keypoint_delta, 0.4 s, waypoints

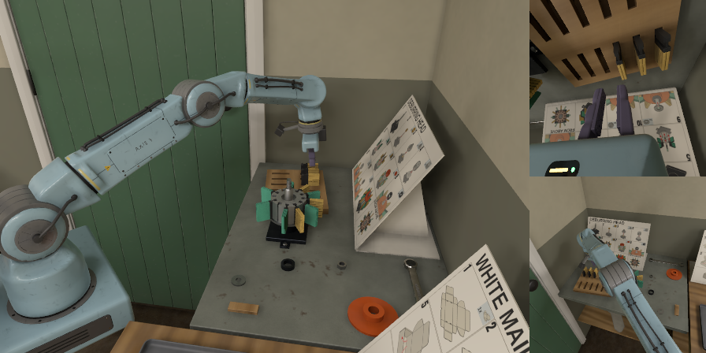R 132 497 1030, 10 100 -1, 13 0 99, 18. Camera 606, -1 47 88, 100 1 0

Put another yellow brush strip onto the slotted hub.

R497530515504500502500500502
